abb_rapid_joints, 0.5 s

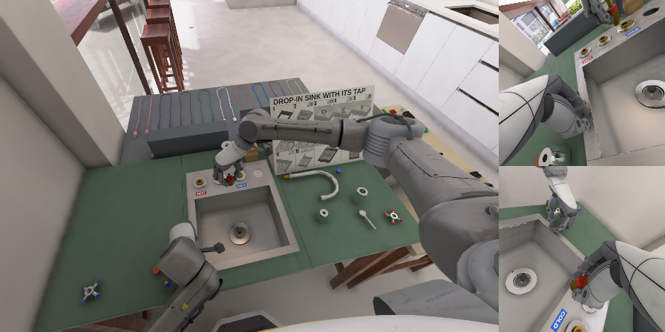R joints 58 39 -69 93 95 -56 -48, 589 -44 939, -1 0 -100, -21 98 0, 16, tips 16 33 134, 26 65 135, 7 65 135, -11 47 60. L joints -2 16 -52 121 -26 -90 63, 411 104 870, 0 0 -100, -98 -22 0, 5, tips 17 -40 134, 25 -61 135, 6 -61 135, -11 -43 72. Torso joints 865. Base. Head -12 50. Camera 129 -17 1560, 63 -13 -77, -21 -98 0
T_ROB_R: MoveAbsJ [58.3,38.8,-68.8,93.4,95.3,-56.1,-47.7], vmax, fine, tool0;
T_ROB_R: g_MoveTo 16.4;
T_ROB_R: Set_thumb [15.6,32.6,133.9];
T_ROB_R: Set_index [26.0,65.5,135.4];
T_ROB_R: Set_middle [7.2,65.0,135.2];
T_ROB_R: Set_ring [-11.1,46.9,60.0];
T_ROB_L: MoveAbsJ [-2.4,16.3,-52.4,120.7,-25.6,-90.2,62.9], vmax, fine, tool0;
T_ROB_L: g_MoveTo 5.1;
T_ROB_L: Set_thumb [16.8,-39.9,134.2];
T_ROB_L: Set_index [25.5,-61.4,135.3];
T_ROB_L: Set_middle [6.5,-60.9,135.4];
T_ROB_L: Set_ring [-10.6,-43.4,71.6];
Set_torso [865.3];
Set_base [0.0,0.0,0.0];
Set_head [-12.0,50.0];

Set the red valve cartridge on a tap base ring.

T_ROB_R: MoveAbsJ [65.2,18.0,-66.5,63.6,98.9,-61.5,-60.1], vmax, fine, tool0;
T_ROB_R: g_MoveTo 1.5;
T_ROB_R: Set_thumb [15.6,48.6,128.7];
T_ROB_R: Set_index [23.6,56.1,132.3];
T_ROB_R: Set_middle [6.6,58.2,131.7];
T_ROB_R: Set_ring [-11.1,47.0,60.0];
T_ROB_L: MoveAbsJ [-2.6,16.4,-52.5,120.1,-25.9,-89.5,63.3], vmax, fine, tool0;
T_ROB_L: Set_thumb [17.2,-39.8,134.4];
T_ROB_L: Set_index [25.7,-61.1,135.9];
T_ROB_L: Set_middle [6.5,-61.1,135.5];
T_ROB_L: Set_ring [-10.6,-43.4,71.8];
Set_head [-12.2,49.8];
